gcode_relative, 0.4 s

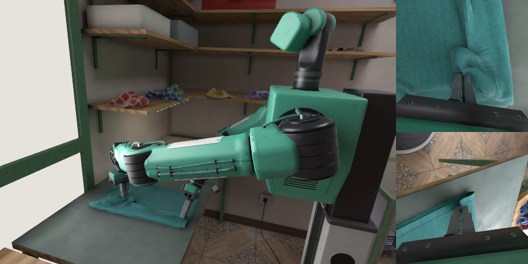R 415 21 826, 19 52 -83, -4 85 52, 5. L 709 -22 829, 0 0 -100, 46 89 0, 3. Base. Camera 183 726 1387, 25 -93 -28, -96 -28 5

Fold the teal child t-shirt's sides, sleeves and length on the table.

T1 G91 G1 X0.0 Y-4.7 Z0.3 A-6.4 B-0.1 C0.0 S21.0
T2 G91 G1 X-1.2 Y-2.7 Z-3.6 A0.1 B0.3 C0.0 S18.2
